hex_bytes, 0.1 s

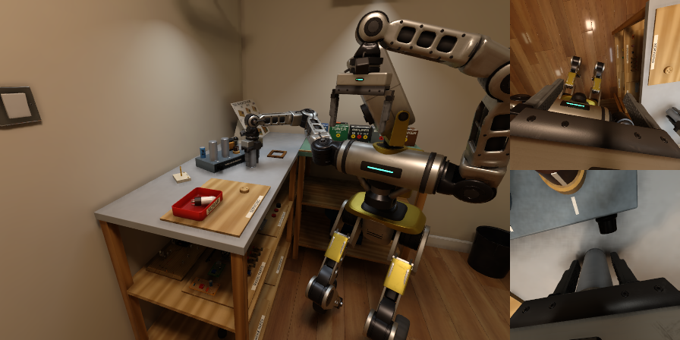R -16 387 1077, -1 100 0, 65 0 76, 56. L 256 108 579, 0 100 0, -75 0 66, 110. Base. Camera 408, 0 37 93, 100 1 0

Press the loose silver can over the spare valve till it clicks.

8008008008008008007CC800800800800800800000800800800
